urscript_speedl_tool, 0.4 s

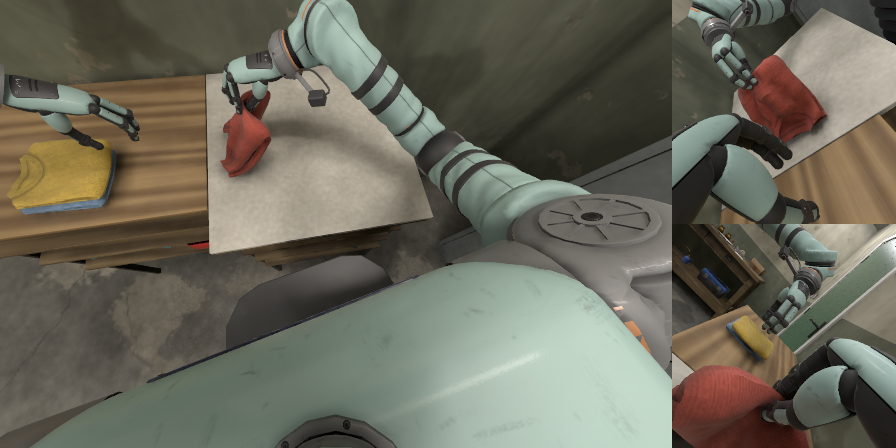R -158 349 340, -42 91 -5, -90 -42 -11, 0, tips 13 30 106, 18 42 106, 3 43 105. L -366 349 259, 0 100 0, -91 0 -42, 44, tips 13 -11 105, 18 -68 106, 4 -68 105. Base. Head -20 63. Camera 477, 6 95 30, 100 -6 0

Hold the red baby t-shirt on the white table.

speedl(in_tool([-0.004, 0.088, -0.039, -0.01, 0.01, -0.06]), a=5) # right
rq_move(255) # right
set_thumb([0.000, 0.000, 0.000]) # right
set_index([0.000, 0.000, 0.000]) # right
set_middle([0.000, 0.000, 0.000]) # right
speedl(in_tool([0.000, 0.001, 0.000, 0.00, 0.00, 0.00]), a=5) # left
rq_move(116) # left
set_thumb([0.000, 0.000, 0.000]) # left
set_index([0.000, 0.000, 0.000]) # left
set_middle([0.000, 0.000, 0.000]) # left
set_base([0.000, 0.000, 0.000])
set_head([0.00, 0.00])
